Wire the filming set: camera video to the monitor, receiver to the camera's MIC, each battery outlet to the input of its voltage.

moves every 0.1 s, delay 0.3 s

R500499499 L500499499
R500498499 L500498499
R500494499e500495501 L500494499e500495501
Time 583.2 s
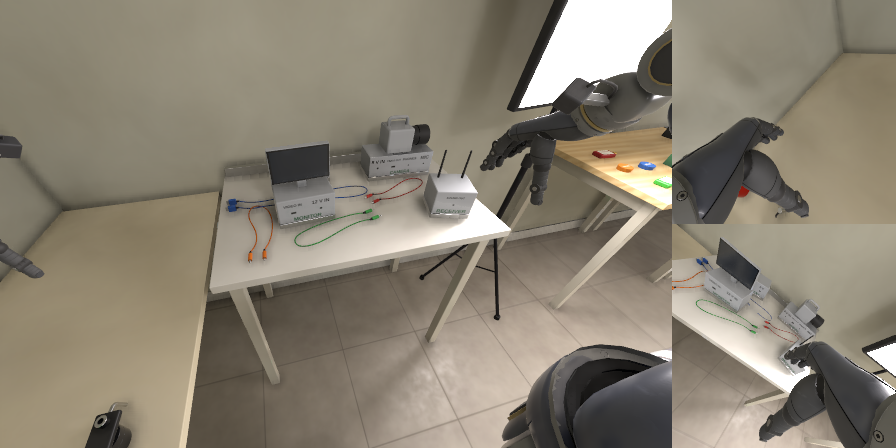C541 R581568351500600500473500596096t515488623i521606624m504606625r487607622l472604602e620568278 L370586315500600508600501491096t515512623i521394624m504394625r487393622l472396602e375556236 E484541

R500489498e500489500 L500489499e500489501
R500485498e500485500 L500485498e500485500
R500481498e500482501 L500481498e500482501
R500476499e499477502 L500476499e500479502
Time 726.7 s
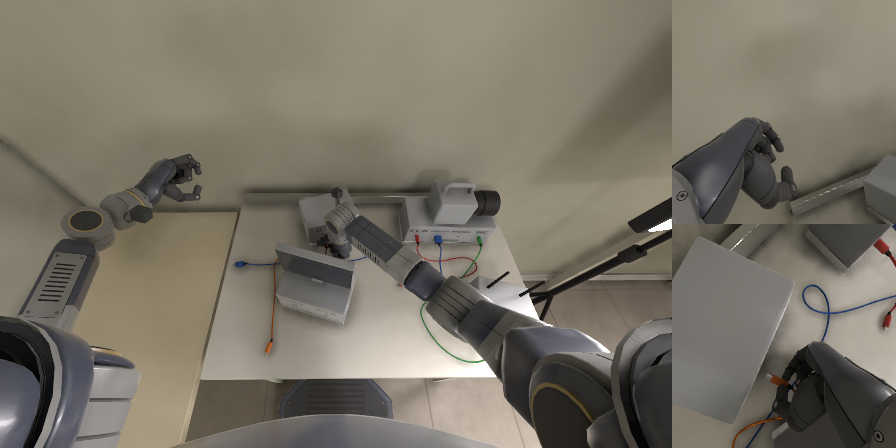C556 R493687348434575507575564517000t519535606i519556608m506545563r490543556l478541551e559625282 L420624360550571550500557418012t517472607i518434608m506457574r490460566l479461560e393611237 E500556

L539523507487503497500t501499498i501503498e484479525
L543526508485503497500t502489494i503512493m500500498r500500498l500499498e486478534
L544527508485503497500t500499499i500502499m500500501r500501500l501500500e490478539
L544527507485503497500t501492497i501508497m500500499r500500498l500500499e495480543
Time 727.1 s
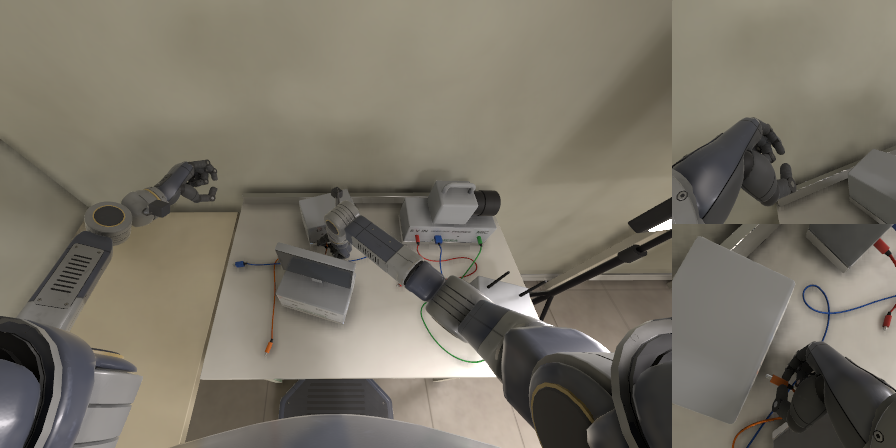C556 R493687348434575507575564517000t519535606i519556608m506545563r490543556l478541551e559625282 L430630361553575540499547412005t517468607i518438608m506457574r490460566l479461560e390608240 E500556

L544527507485503497500t499505503i498494504m500500501r500500501l500500501e502484546
L544527508485503497500e509489547
L544527507485503497500e516495546
L544527507485503497500e523501543
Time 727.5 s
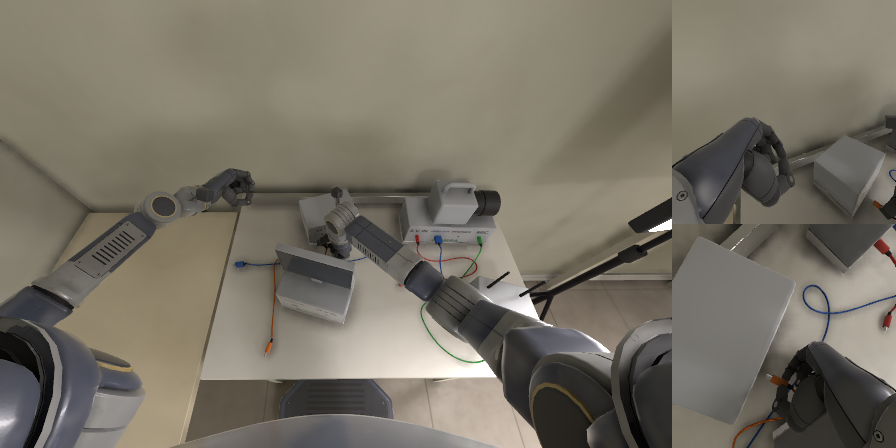C556 R493687348434575507575564517000t519535606i519556608m506545563r490543556l478541551e559625282 L449643364558579518496525403000t518461603i520446604m506457573r490460565l479461559e386598257 E500556

L544527507485503497500e529506540
L541528507486503497500e532509536
L536526506488503498500e533510530
L525520503492502499500e526510519
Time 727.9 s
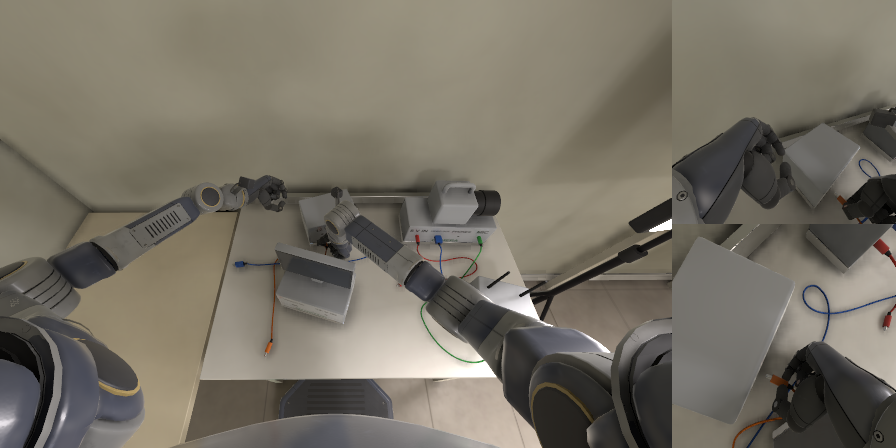C556 R493687348434575507575564517000t519535606i519556608m506545563r490543556l478541551e559626281 L468656367563578496491502400003t517467606i518440608m506457574r490460566l478461560e392596277 E500556

L513513501496500499500e516508509
Rt500509496 L505506499e508504504
L501501499
hold
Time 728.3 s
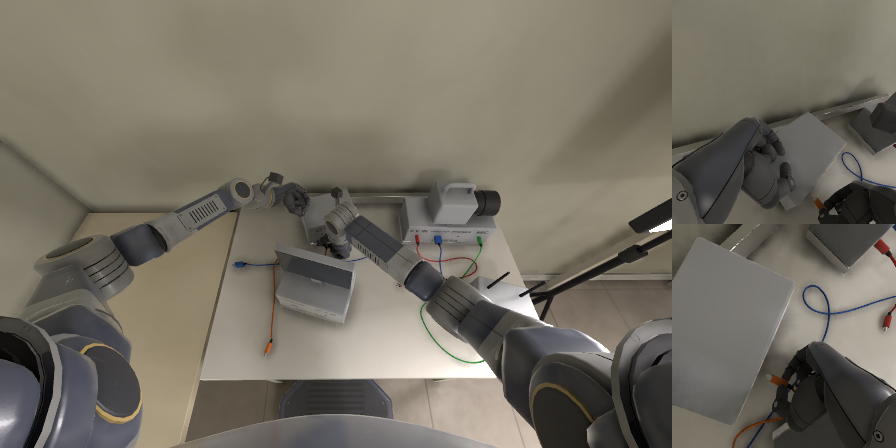C556 R493687347434575507575564517000t519535606i519556608m506545563r490543556l478541551e559625281 L482666369565574481487486402003t517467606i518440608m506457574r490460566l478461560e405600289 E500556

hold
L501501499
L501511499
L501519498
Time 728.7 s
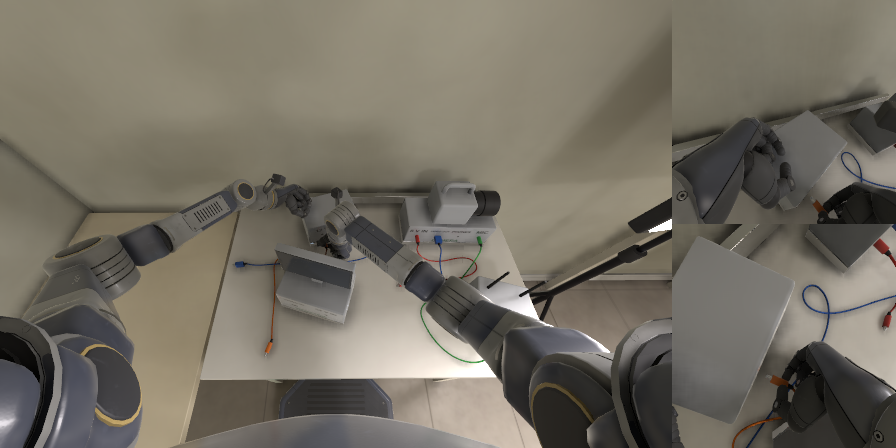C556 R493688348434575507575564517000t518535606i519556608m506545563r490543556l478541551e559626281 L482667370565574481488486402003t517467606i518440608m506457574r490460566l478461560e407601290 E500556

L501518498
L501515497
L503511497m500499501
Li499498501r500499501
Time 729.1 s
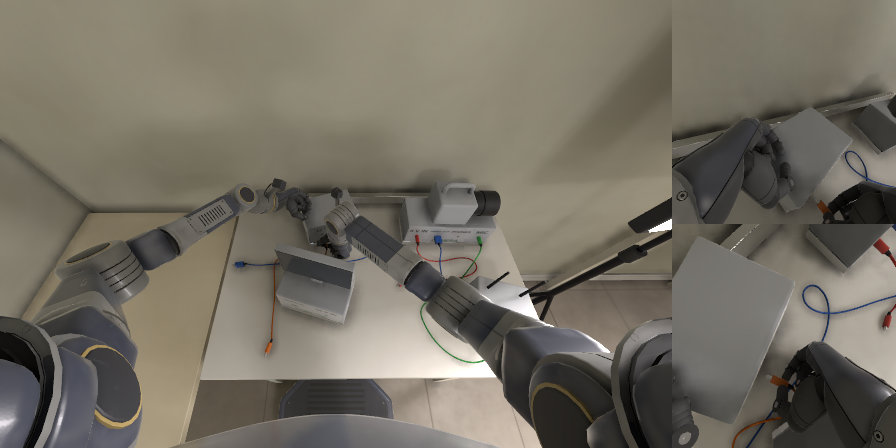C556 R493687348434575507575564517000t518535606i519556608m506545563r490543556l478541551e559626282 L482672370565574482488487402003t517467606i518440608m506457574r490461565l478461560e409604289 E500556

L503512497
Lm500498502
Li499496502
Lr499499501
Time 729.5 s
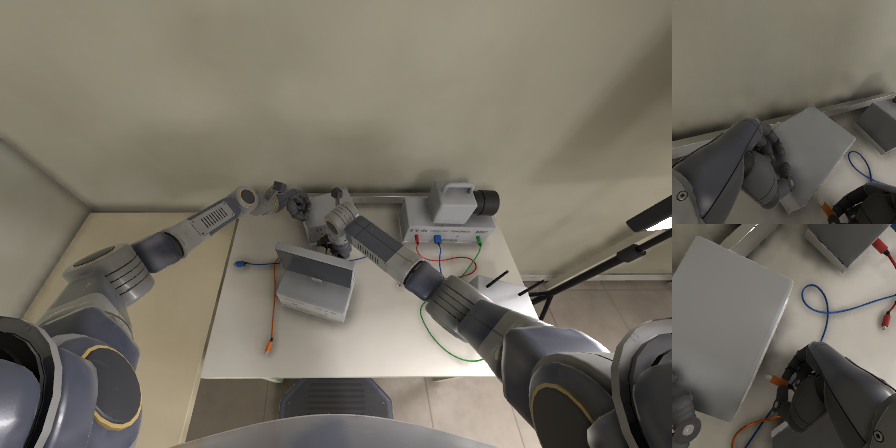C556 R493688349434575507575564517000t518535606i519556608m506545563r490543556l478541551e559626283 L482673372565574484489489401002t517467606i519441607m506458573r490460566l478461560e411606290 E500556

L503512497496502500500m500498503
Li498495503m500497503
Lm500497504
R501500502
R501501506500499501500 Li498494503r500500501
R500501510501498501500 Li497494504
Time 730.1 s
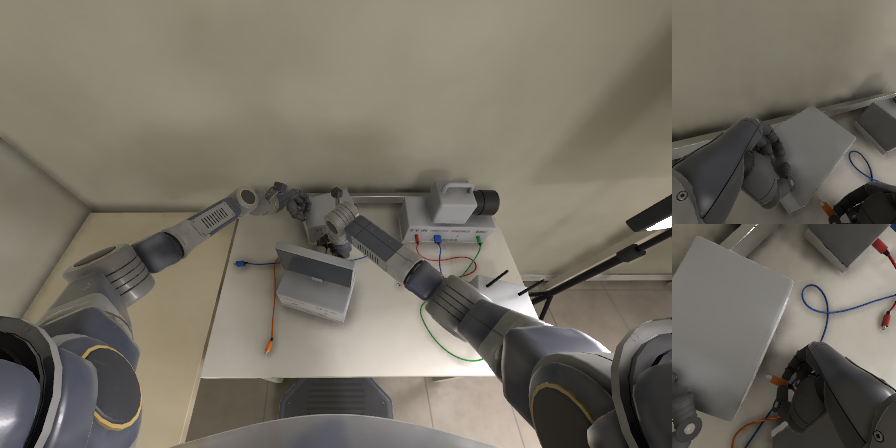C556 R493687349434575507575564517000t518535606i519556608m506545563r490543556l478541551e559625284 L482673372565575485489490401003t517467606i519441606m506457573r490460566l478461560e411606290 E500556

R499500510501498500500
R499501508 L503513497m500497503
R499501507 Li497493504
R499500507 Li497493505
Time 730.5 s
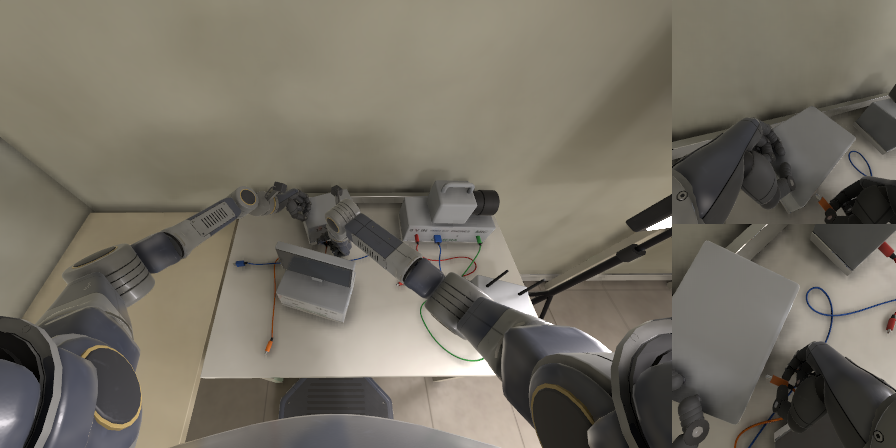C556 R493687351433574507574564519000t518535606i519556608m506545563r490543556l478541551e558625285 L482673372565574485489490401003t517467606i519441606m506457574r490460566l478461560e411606290 E500556

hold
Rt501511494i502489494 Li497492505m501498503
Rt502513493i503487493 Lr499500500
R500501504t502515491i502486491 Lm501499502
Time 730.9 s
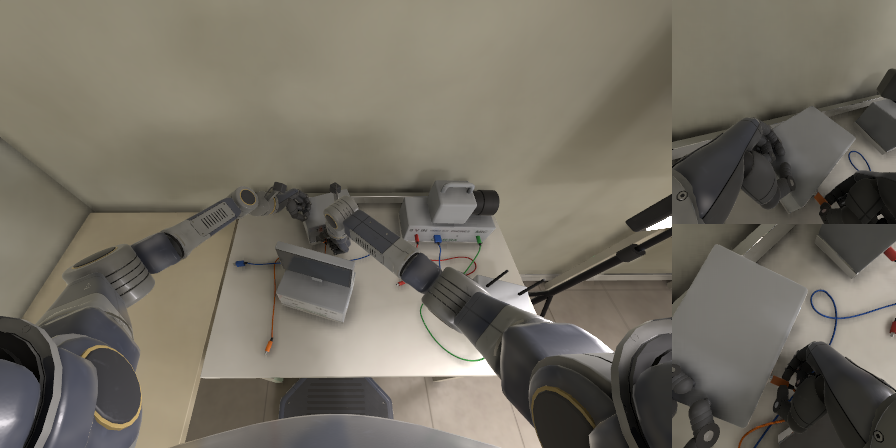C556 R492687353434575506574564520000t518535606i519556608m506545563r490543556l478541551e557623287 L482673372565574485489490401003t517467606i518441607m506456575r490460566l478461560e411606290 E500556

Rt502517490i502484489 Li497492505
Rt503519488i504482488
Rt504523485i505479484 Li497491506
R500500506500501500500t505529477i506474476
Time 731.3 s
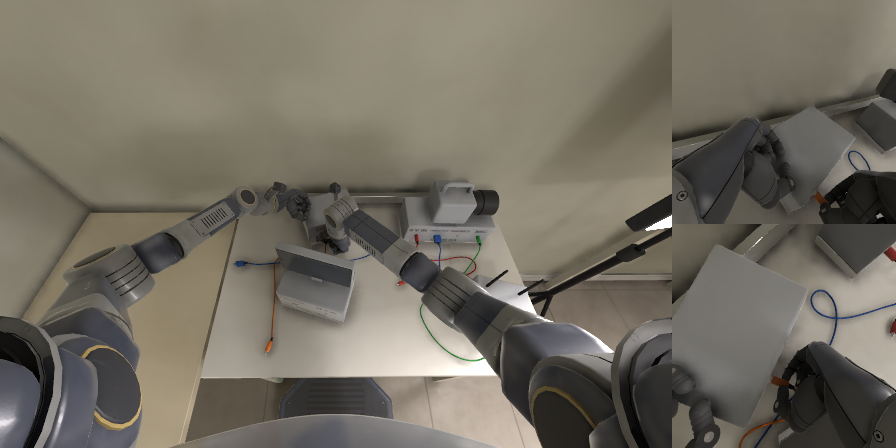C556 R492687353434575506574564520000t517535606i519555608m506545563r490543556l478541551e557623287 L482673372565574485488490401003t517467606i518440607m506456575r490460566l478461560e411607290 E500556

R499499508t505530476i507473476 Lm501499501
R498498510500502500500t506531475i508472475 Li496490506
R497498512 Lm501500500r499499500
R497498513500502501500t507529476i508470474
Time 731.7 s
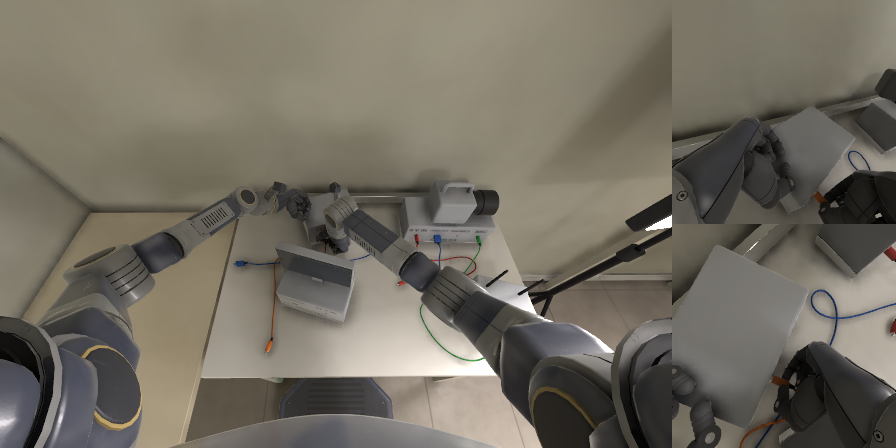C556 R492687354434575506574564519000t517536605i519556607m506545563r490543556l478541551e557623287 L481673372565574485488490401004t517467606i518440607m506456576r490460566l478461560e411607290 E500556

R497497515500503501500 Lm500500499
R496497516 Li496490506
R496497515500502500500 Li496489506m500501499
Lm500501499
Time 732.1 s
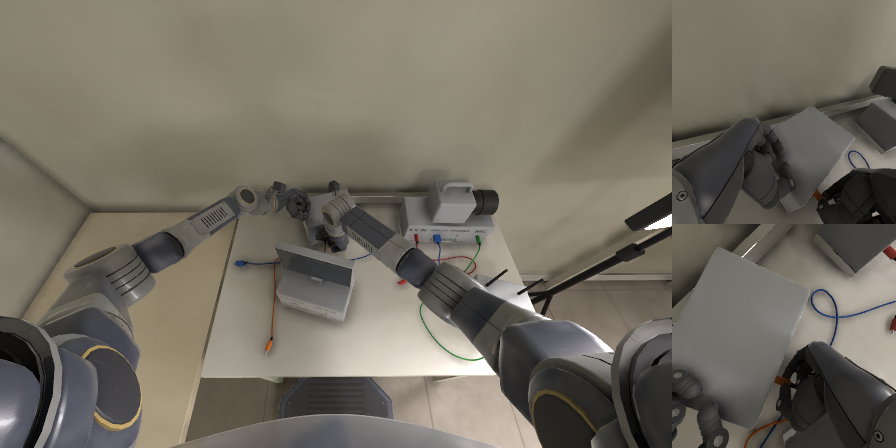C556 R491687356434575507575564516000t515538605i518557608m506545563r490543556l478541551e555622290 L481673373565574485489490401004t517467606i518440608m507456576r490459566l478461560e411607291 E500556

hold
hold
R499498509 Lr500500501
R500499505e504499502 Li496488506
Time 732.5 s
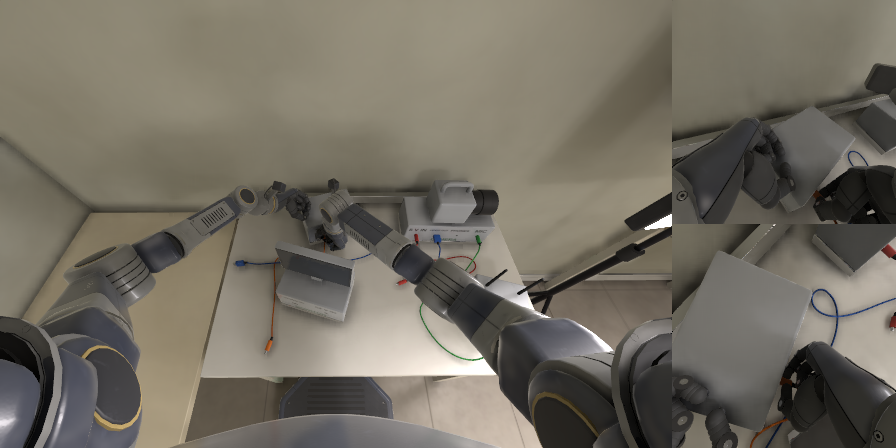C556 R490687357435575509576564514000t514539605i518558608m506545563r490543556l478541551e553621291 L481673373565574485489489401003t517467606i518440608m506456575r490459566l478461560e411607291 E500556

R501500501500500500500e505500501 Lm500501499
R502500499
R502500499 Li496487506m500500499
hold
R502501500499500500500 L503513497i496486506r500499501
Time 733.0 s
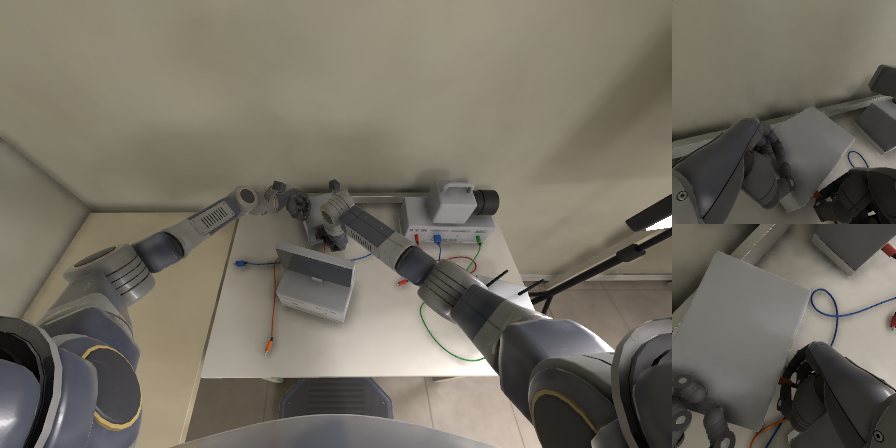C556 R491687356434575510575564514000t515539605i518558608m506545563r490543556l478541551e555621290 L482673372565574484489489401003t517467606i518441607m506457574r490460566l478461560e411606290 E500556

Li496485506
Rt504523483i506475482
Rt501509495i502490495 Lm500500501
Rt500499500i500501500 Li495484506
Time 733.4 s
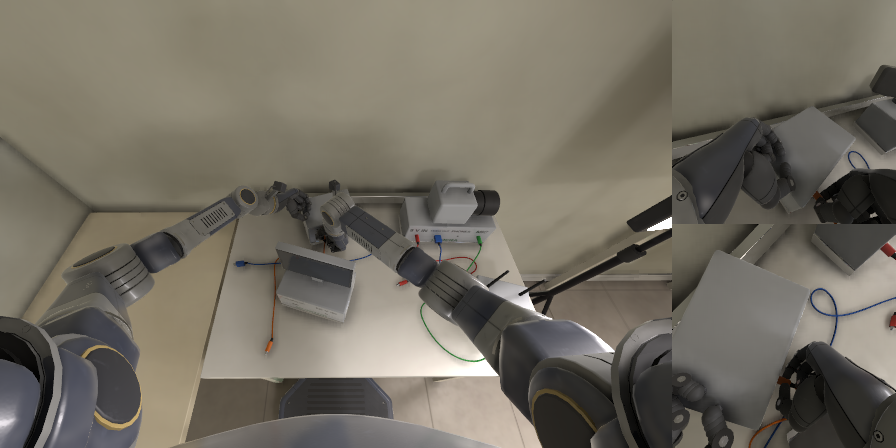C556 R491687355434575509575564514000t516539605i518558608m506545563r490543556l478541551e556621289 L482673372565574484489489401003t517467606i518441607m506457574r490460566l478461560e411606290 E500556

Rt501498500i500502500
Rt501497499i500503499
Rt500497499i499503499 Li495483506
R501501501t500491502i498508499m500499505r500499502l500499501
Rt501493501i499505500m500499506r500498506l500498505 Li495483507
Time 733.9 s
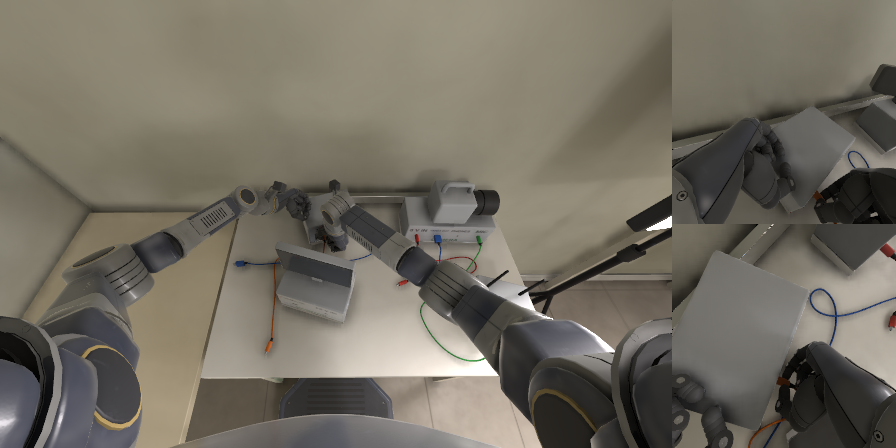C556 R491687355434575509575564514000t516537606i518559609m506545563r490543556l478541551e556621289 L482673372565574484489489401003t517467606i518441607m506457574r490460566l478461560e411606290 E500556

Rm500500506r500499505l500499504
Rm500500506l500499503 Li495483507
Rm500500505r500500502l500500502
Rm500500504r500500502 Li495482507
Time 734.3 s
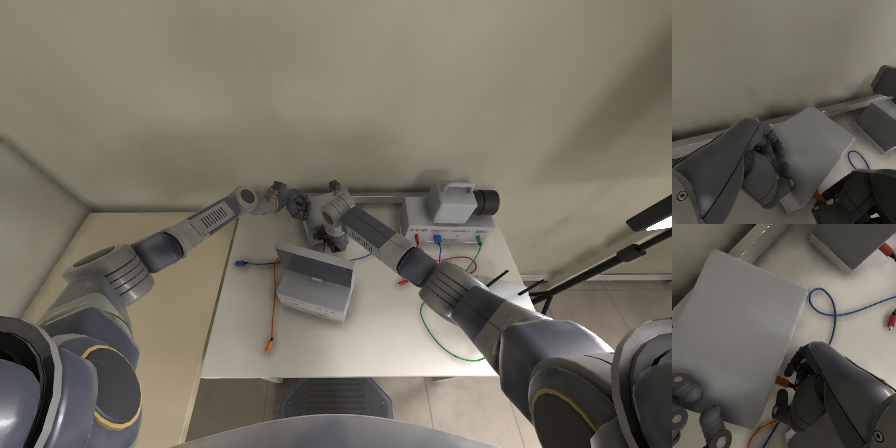C556 R491687355435575509575564514011t517528606i517566607m506544567r490541559l478540553e556622289 L482673372565574484488489401003t517467606i518440607m506457574r490460566l478461560e411606290 E500556

R501501501m500500502r500500502l501500502 Lm499499500
Rr500500502
Rl500500502
R502500501r500500502l500500502 Li495481507
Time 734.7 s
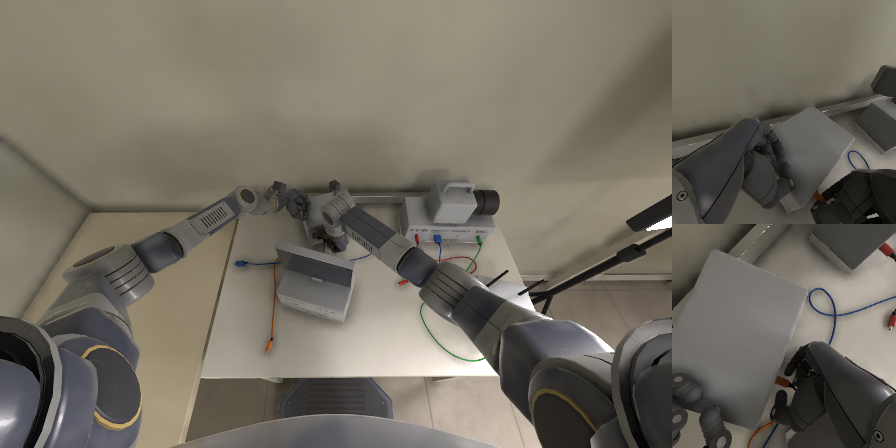C556 R491687355435575509575564514012t517528606i517566608m506544573r490541563l478540557e556622289 L482673372565574484488489401003t517467606i518440607m506457574r490460566l478461560e411606290 E500556

Rr500499501 Lm501500500
R505497501r500499501
R509493500
R510491500 Lm500501500
R509492501
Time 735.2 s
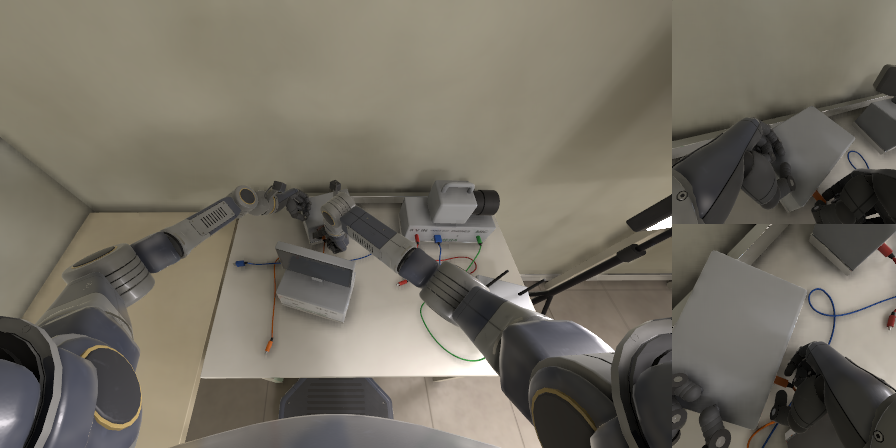C556 R491686355434575509575564514012t517528606i517566608m506544574r490541566l478539560e556622289 L482673372565574484488489401004t517467606i518440607m506456574r490460566l478461560e411606290 E500556

R506495501 Li495481507
hold
hold
Li495480507
